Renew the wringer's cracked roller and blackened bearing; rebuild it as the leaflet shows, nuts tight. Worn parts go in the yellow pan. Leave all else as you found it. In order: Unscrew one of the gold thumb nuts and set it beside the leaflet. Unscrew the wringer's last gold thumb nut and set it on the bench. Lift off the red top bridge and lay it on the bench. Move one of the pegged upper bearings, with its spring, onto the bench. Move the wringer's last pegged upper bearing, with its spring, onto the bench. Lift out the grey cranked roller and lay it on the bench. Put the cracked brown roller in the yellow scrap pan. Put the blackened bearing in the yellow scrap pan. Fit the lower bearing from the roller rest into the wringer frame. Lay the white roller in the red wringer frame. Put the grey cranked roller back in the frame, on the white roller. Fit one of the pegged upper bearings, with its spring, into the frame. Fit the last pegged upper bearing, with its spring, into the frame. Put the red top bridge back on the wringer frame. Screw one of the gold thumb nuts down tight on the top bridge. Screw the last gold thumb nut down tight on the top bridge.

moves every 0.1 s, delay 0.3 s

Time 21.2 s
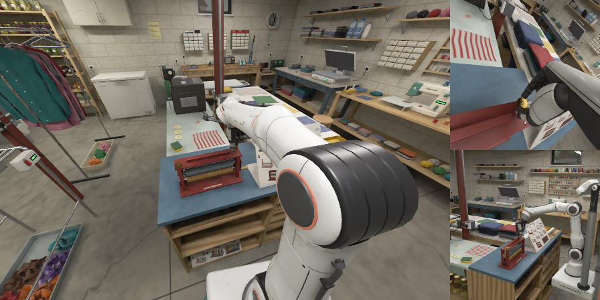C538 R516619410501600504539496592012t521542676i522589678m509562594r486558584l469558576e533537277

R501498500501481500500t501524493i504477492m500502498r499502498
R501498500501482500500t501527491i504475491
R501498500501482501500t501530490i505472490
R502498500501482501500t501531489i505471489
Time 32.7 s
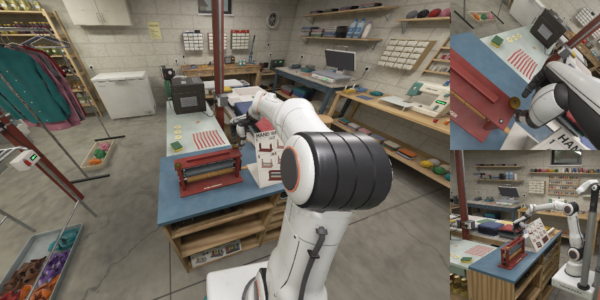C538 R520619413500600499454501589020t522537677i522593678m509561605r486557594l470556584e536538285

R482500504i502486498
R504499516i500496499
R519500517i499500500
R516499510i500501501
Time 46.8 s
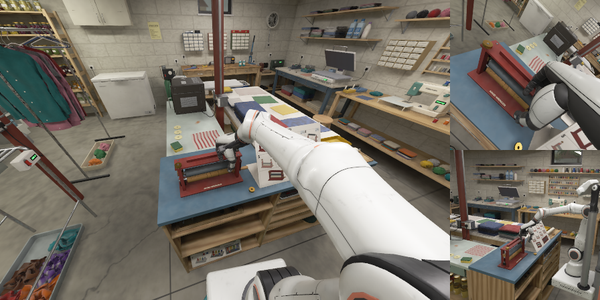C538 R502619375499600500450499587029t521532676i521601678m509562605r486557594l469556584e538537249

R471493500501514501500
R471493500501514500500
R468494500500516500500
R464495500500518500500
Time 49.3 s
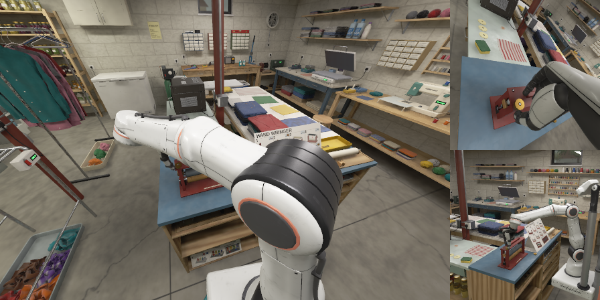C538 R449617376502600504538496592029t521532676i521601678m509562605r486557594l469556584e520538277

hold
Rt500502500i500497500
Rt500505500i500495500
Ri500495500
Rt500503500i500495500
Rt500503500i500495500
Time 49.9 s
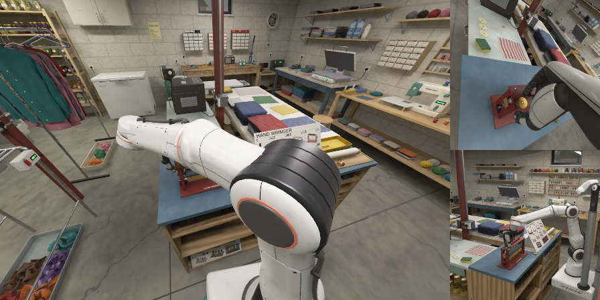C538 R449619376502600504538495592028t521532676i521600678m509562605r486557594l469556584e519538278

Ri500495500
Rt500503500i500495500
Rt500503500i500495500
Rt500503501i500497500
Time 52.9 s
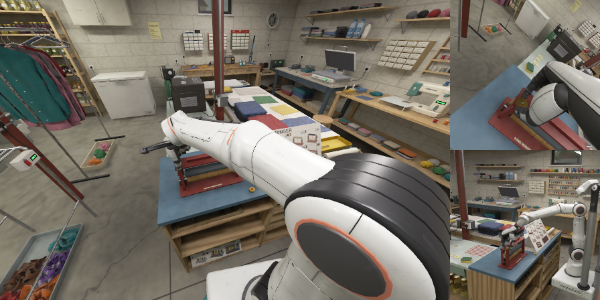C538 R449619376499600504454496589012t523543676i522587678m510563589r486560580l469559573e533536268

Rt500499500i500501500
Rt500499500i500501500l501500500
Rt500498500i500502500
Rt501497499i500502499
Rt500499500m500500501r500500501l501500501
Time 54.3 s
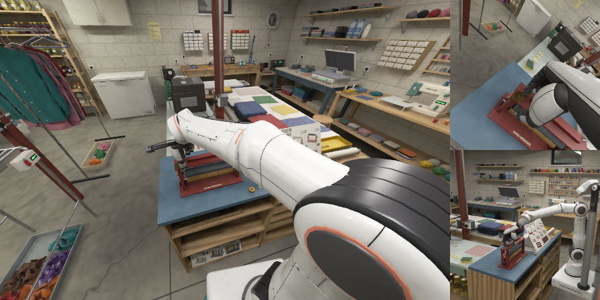C538 R453619375499600501454499589019t522539676i521597679m509561600r486557588l470555582e535536266

R526500532i499499500r500500502
R534499512t496502500i499502500
R528500487t490511499
R502499469
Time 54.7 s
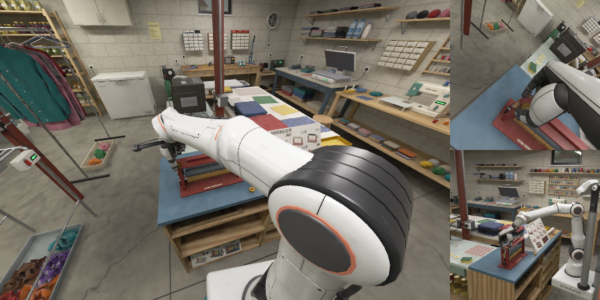C538 R445619377501600500454501589019t525537677i522592678m509562604r486557592l469555584e529536273

R476498467t500501500
R467500487
R475502513i502486498
R500500530m500500501
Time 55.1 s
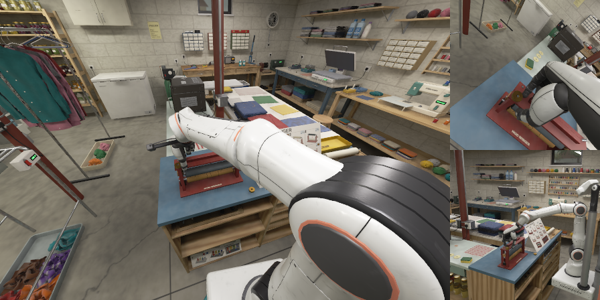C538 R453619374500600501454499589019t520540677i520598679m509562605r486557593l469555584e534536266

R526499532i500499500
R534498512
R527498487t493511498
R502499469
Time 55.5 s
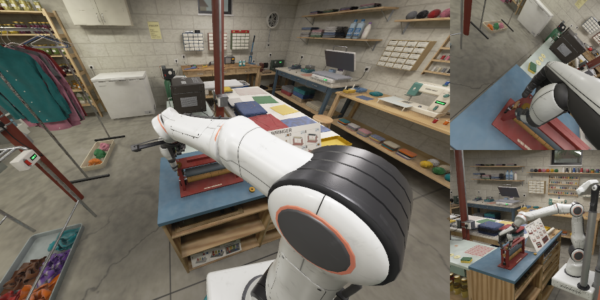C538 R445619377501600500454501589020t524537677i522593678m509562605r486557593l469555584e530536273

R476499467t500501500
R468500487
R476501513t501499500i502486498
R499500530i501493499
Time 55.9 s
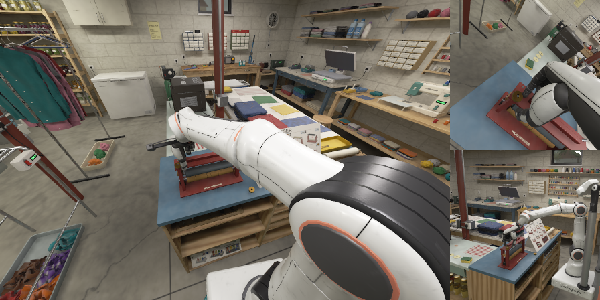C538 R453619374500600501454499589020t520540677i520598679m509562606r486557593l469555584e534536266

R526500532i500499500
R535498512
R527498486t492511498i499501500
R502499469
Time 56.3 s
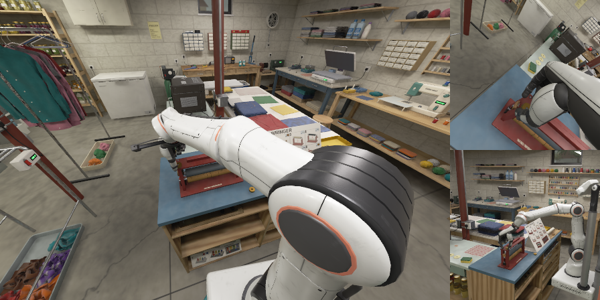C538 R444619376501600500454500589017t521539677i522593678m509562605r486557593l469555584e529536273

R475499468t500501500
R467500487i501496499
R475501513i502487498
R500500530i501494499
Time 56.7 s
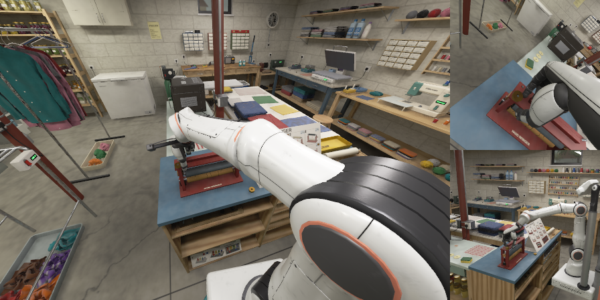C538 R453619374500600501454499589020t520539676i520598679m509562606r486557593l469555584e534536266

R526500532i500499500
R535498512
R527498486t493511498
R502499469t498506499
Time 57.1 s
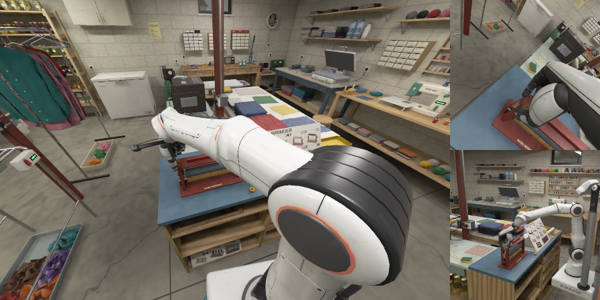C538 R445619377501600500454501589020t524537677i522593678m509562605r486557593l469555584e529536273

R476499468t500501500
R468500487
R475501512i502487498
R499500530
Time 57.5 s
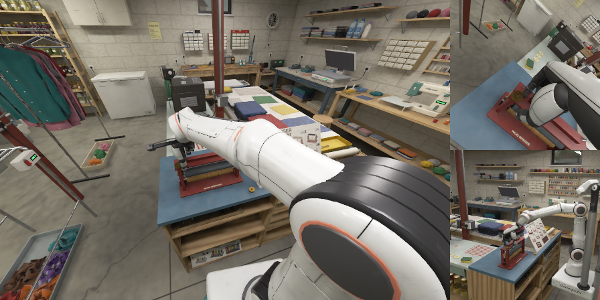C538 R453619374500600501454499589020t521539676i520598679m509562606r486557593l469555584e534536266

R526500532i500499500
R534498518
R526498502t493511498
R505499488
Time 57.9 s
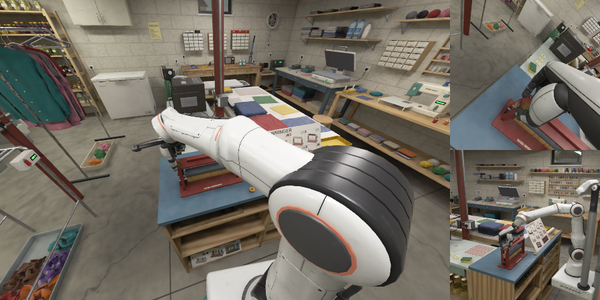C538 R445619377501600500454501589020t524536677i522593678m509562605r486557593l469555584e529536273

R486499484t500501500
R482499487
hold
hold
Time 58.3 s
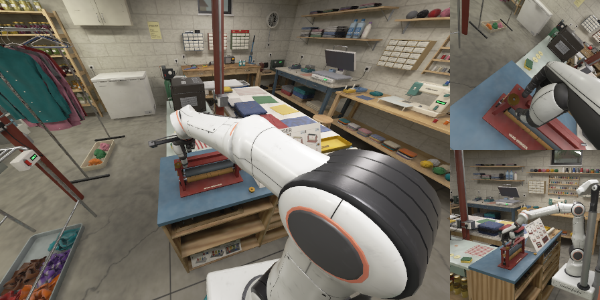C538 R454619380500600500454500589018t521539677i522594678m509562605r486557593l469555584e532536270

R501499500
hold
R509499498
R521499495
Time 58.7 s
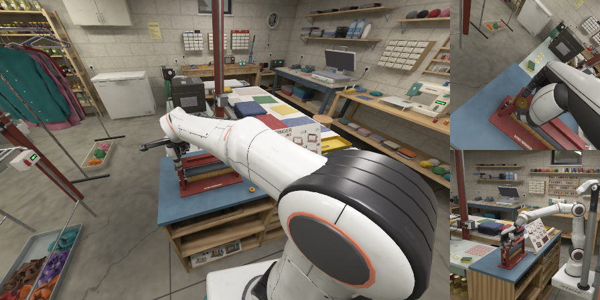C538 R449619376501600500454500589017t521539677i522594678m509562605r486557593l469555584e532536270

R510499487
R482499477i500498500
R469500488
R475501512i502486498
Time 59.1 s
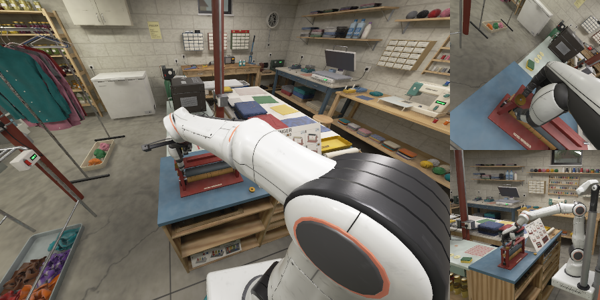C538 R453619375501600500454500589018t521539677i521596678m509562606r486557593l469555584e534536267

R499500530i501492499
R526499532i500499500
R534498512
R527498487t493511498i499502500
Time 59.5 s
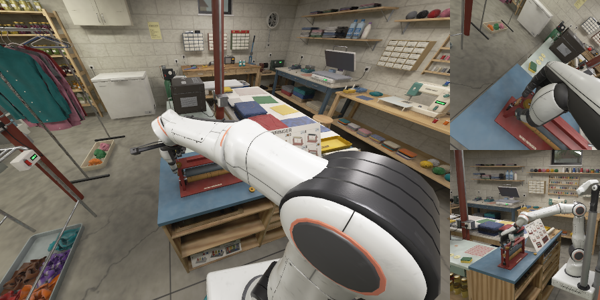C538 R444619374501600501454500589018t521539677i522594678m509562605r486557593l469555584e531536271

R502499469
R475499467t500501500
R467500487t501499500i501496499
R475501513i502486498
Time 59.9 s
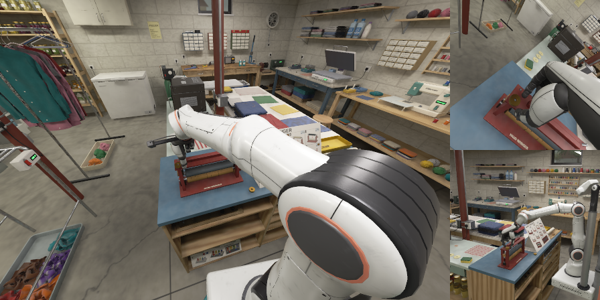C538 R454619377500600500454500589018t521539677i522593678m509562606r486557593l469555584e533536268

R500500530
R526500531i500499500
R534498512
R526498486t493511498i500501500
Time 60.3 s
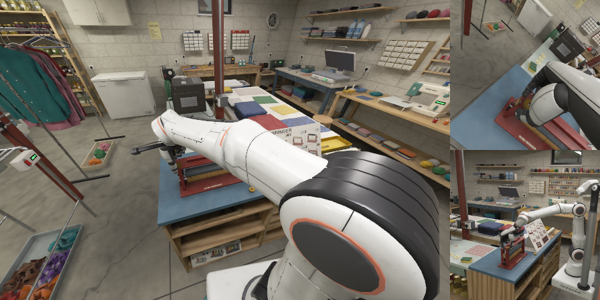C538 R444619374501600501454500589018t521539677i521594678m509562605r486557593l469555584e531536271

R502499469t498506499
R476499467t500501500
R467500487
R475501513i502486498
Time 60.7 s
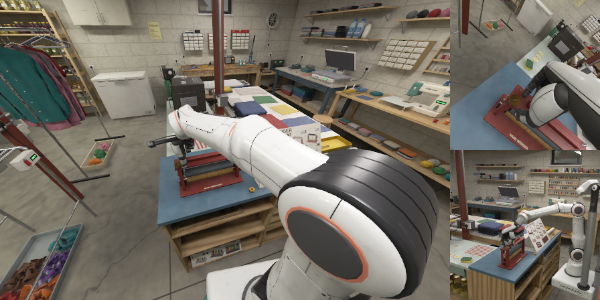C538 R454619377500600500454500589019t521538677i522593678m509562605r486557593l469555584e533536268

R499500530
R526499531i500499500
R535498512
R527498487t492511498
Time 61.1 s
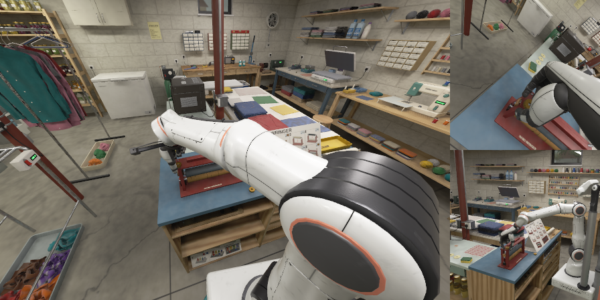C538 R444619374501600501454500589018t521539676i522594678m509562605r486557593l469555584e531536271

R502499469i500501500
R476499468t500501500
R468500487t501499500
R475501512i502486498
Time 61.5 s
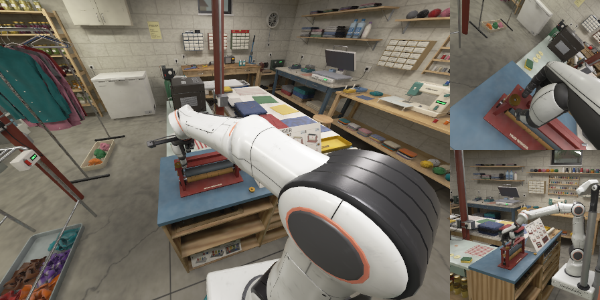C538 R453619379500600500454501589019t522537677i522593678m509562605r486557593l469555584e533536268

R499500530i500493499
R526500532i499499500
R534498512
R527498486t494511498
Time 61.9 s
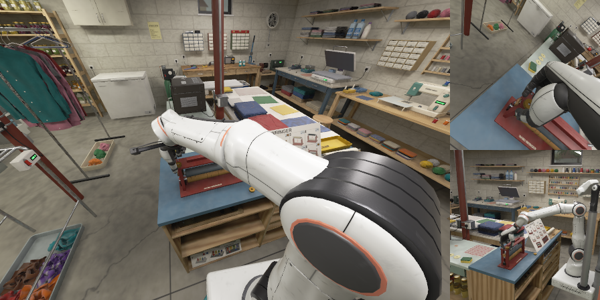C538 R444619374501600501454500589018t521539676i522595678m509562605r486557593l469555584e531536271

R502499469
R476499468t500501500
R467500487i501495499
R475501513i502486498
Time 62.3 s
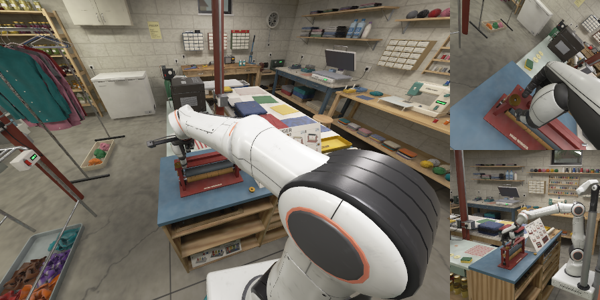C538 R454619377500600500454500589019t521538676i521594678m509562606r486557593l469555584e533536268

R500499530
R526499532i500499500
R535498512
R527498487t493511498i500501500
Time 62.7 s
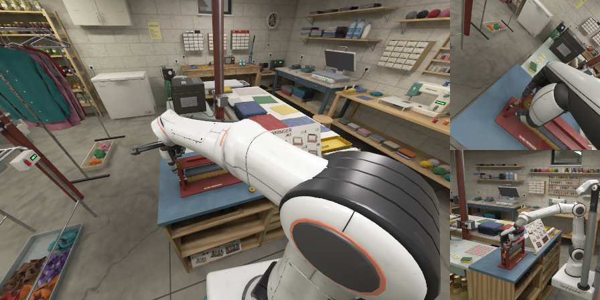C538 R444619374501600501454500589018t521539676i521594678m509562605r486557593l469555584e531536271

R502499469t498506499
R476499467t500501500
R468500481
R475501497i502486498
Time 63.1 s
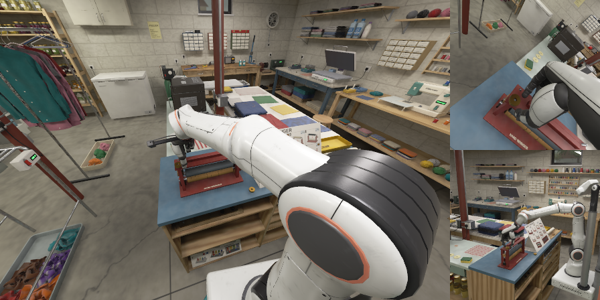C538 R454619377500600500454500589018t521538676i522593678m509562605r486557593l469555584e533536268

R496500512i501492499
R515499518i500499500
R519499514
hold
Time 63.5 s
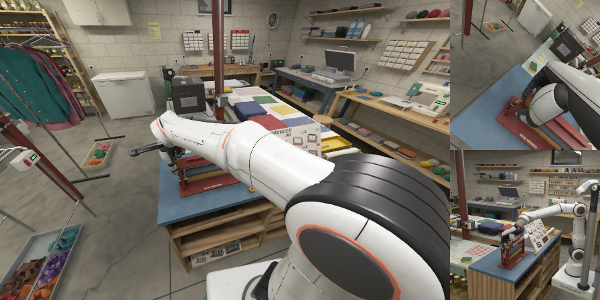C538 R444619371501600501454500589018t521539676i522594678m509562605r486557593l469555584e532536269

R502499500
hold
hold
R509499497
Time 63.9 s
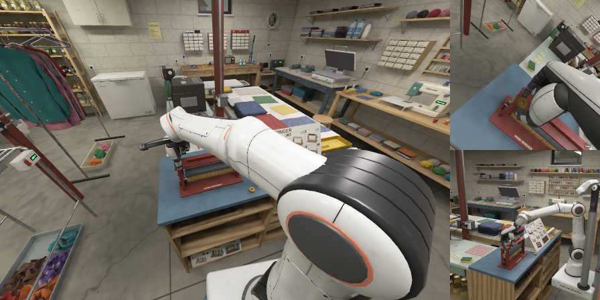C538 R449619376500600500454500589017t521539676i522593678m509562606r486557593l469555584e532536270

R521499494
R510499487
R482499478i500497500
R469500489i501493499
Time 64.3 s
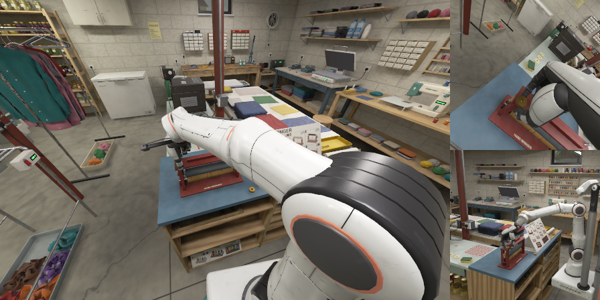C538 R451619375501600500454500589018t521539676i522595678m509562606r486557593l469555584e533536269

R475501513i502485498
R499500530
R525500531i500499500
R534498512i500502500
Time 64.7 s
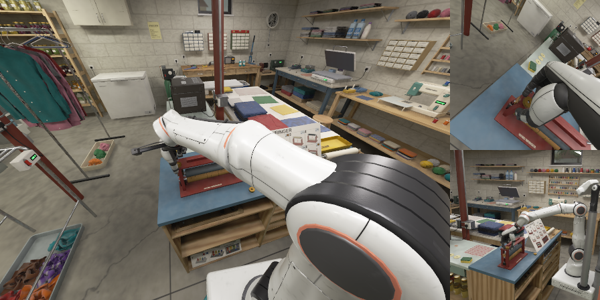C538 R445619372501600501454500589018t521539676i521595678m509562605r486557593l469555584e533536268

R527498487t493511498
R502499469
R476499467t500501500
R467500487t501499500
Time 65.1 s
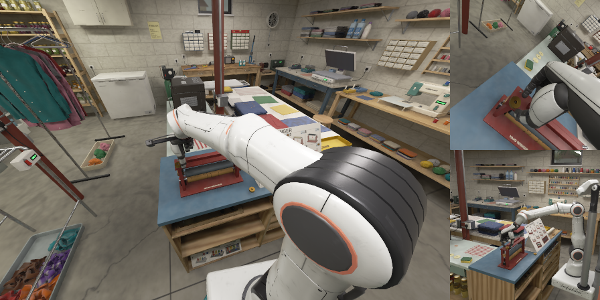C538 R453619379500600500454501589019t521537677i522593678m509562606r486557593l469555584e531536271

R474501512i502486498
R500500530
R526499532i500499500
R534498512t497503500
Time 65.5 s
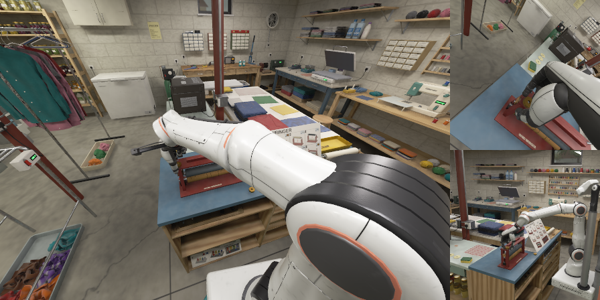C538 R445619372501600501454500589019t521539676i522596678m509562605r486557593l469555584e533536268

R526498486t493511499
R502499469
R476499468t500501500
R467500487
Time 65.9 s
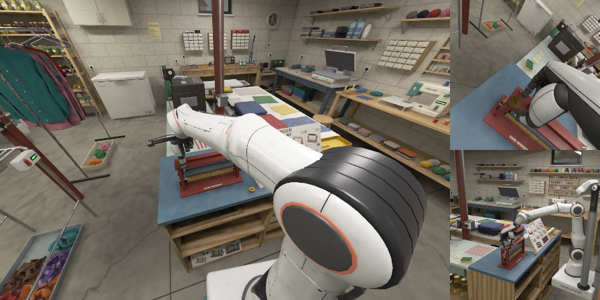C538 R453619379500600500454501589020t521537677i522593678m509562605r486557593l469555584e531536271

R474501512i502487498
R499500530i500494499
R526500531i500499500
R535498512
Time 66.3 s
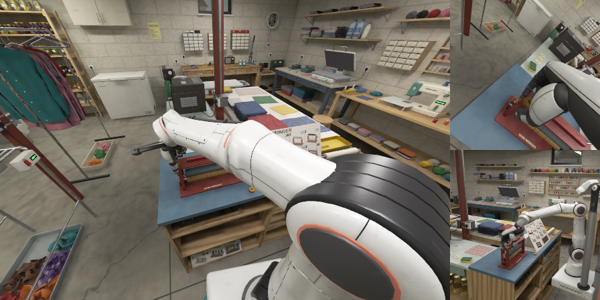C538 R445619372501600501454500589018t521540677i522595678m509562605r486557593l469555584e533536268

R528498487t493511498i500501500
R502499469
R475499467t500501499
R468500487t501499500
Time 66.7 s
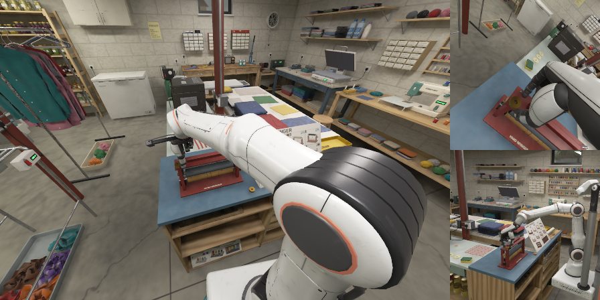C538 R453619379500600500454501589019t521537677i522593678m509562605r486557593l469555584e531536271

R475501513i502486498
R499500530i500493499
R526500531i500499500
R535498512
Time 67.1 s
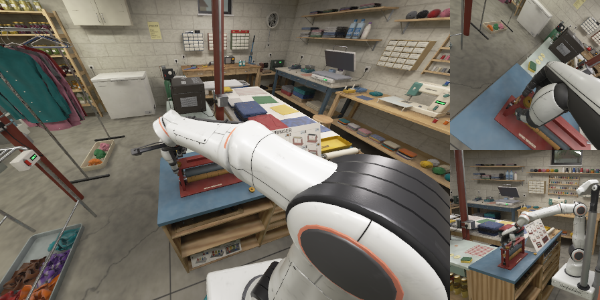C538 R445619372501600501454500589019t521539676i522596678m509562605r486557593l469555584e533536268

R527498487t493511498
R502498469t497506499
R476499467t499501500
R468500487t501499500
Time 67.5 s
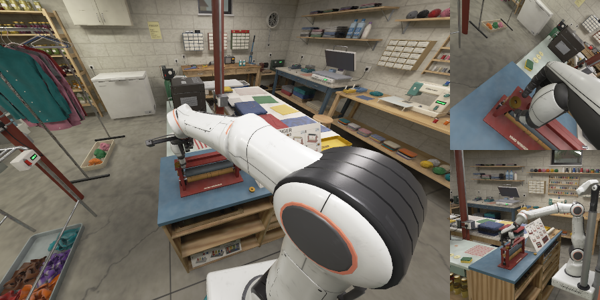C538 R453619379500600500454501589020t522537677i522593678m509562606r486557593l469555584e531536271

R475501513i502486498
R499500530
R526500532t500498500i500501500
R534498518t498498500i500505501
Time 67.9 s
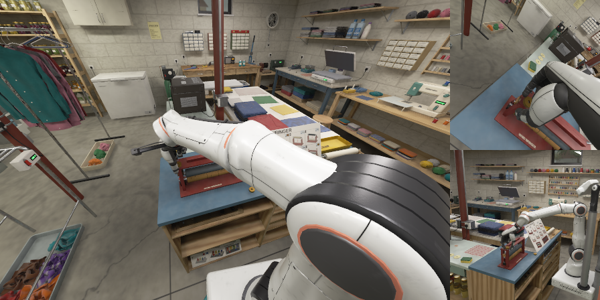C538 R445619372501600501454500589019t521539676i522595678m509562605r486557593l469555584e533536268

R526498501t494507499
R505499487501500501500
R486499483
R482499488
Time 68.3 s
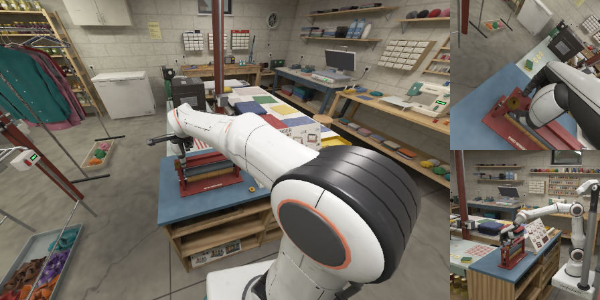C538 R453619381500600499454501589024t522534677i522596678m509562606r486557593l469555584e530536272

R491500495t501500500
hold
hold
hold
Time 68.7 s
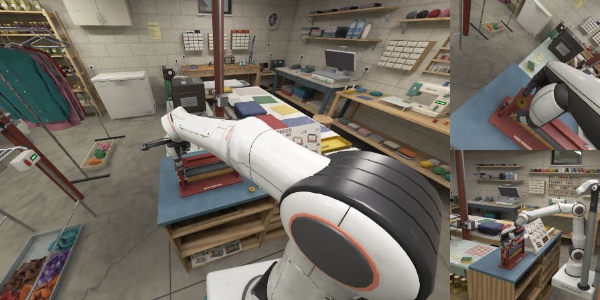C538 R449618376500600501454499589023t521536677i522597678m509562606r486557593l469555584e532536269

R501498499
Rt500503500i499496500
Rt500505500i499494500
R502499500t500505500i500493500
Rt500505500i501493500
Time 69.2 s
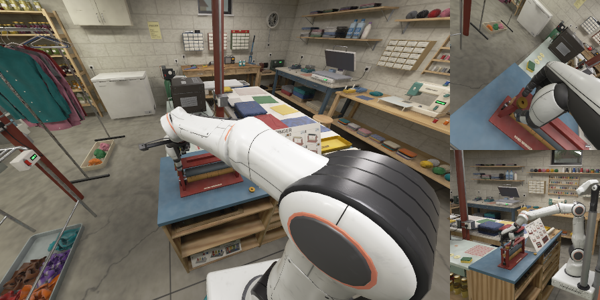C538 R449619376500600500454500589023t521536677i522597678m509562606r486557593l469555584e532536270

Rt500504500i501493500
Rt499500500i500497499
Rt500506498i501492497m500500498r500500499l501500499
Rt501512497i502488496m500499495r500500496l501501496
